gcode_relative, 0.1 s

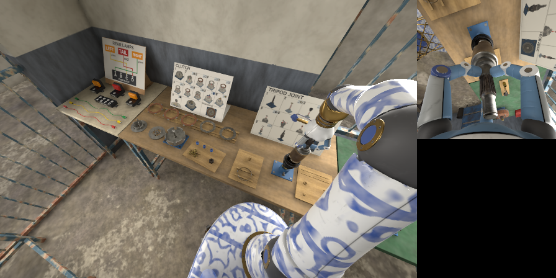R 499 -45 1058, 8 -10 -99, 70 -70 13, 18, tips 0 -18 132, 14 7 132, -15 8 132. Base. Camera 8 182 1583, 54 25 -81, 42 -91 0

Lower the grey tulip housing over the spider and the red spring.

G91 G1 X-0.1 Y0.2 Z-2.7 A0.0 B0.0 C0.0 S3.2
